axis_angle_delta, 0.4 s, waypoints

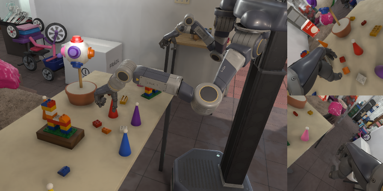R 372 -390 951, 0 0 -100, 98 -18 0, 26, tips 16 19 107, 16 75 108, 6 44 74, -10 40 66, -21 39 60. L 623 276 882, 0 0 -100, -88 47 0, 56, tips 15 -11 125, 24 -82 126, 6 -82 125, -10 -40 66, -21 -39 60. Base. Camera 407 1106 1422, 6 -87 -49, -99 -10 5

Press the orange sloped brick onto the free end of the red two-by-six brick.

right position: 0.0 0.0 0.0; gripper: 2.6; thumb: 0.0 -0.1 0.0; index: 0.0 0.1 0.1; middle: 0.0 0.0 -0.1; ring: 0.0 0.0 0.0; little: 0.0 0.0 0.0
left position: 0.6 1.4 -7.6; rotation: 0.33 -0.24 0.91 0.8; thumb: 0.0 0.0 0.0; index: 0.0 0.0 0.0; middle: 0.0 0.0 0.0; ring: 0.0 0.0 0.0; little: 0.0 0.0 0.0
base: 0.0 0.0 0.0
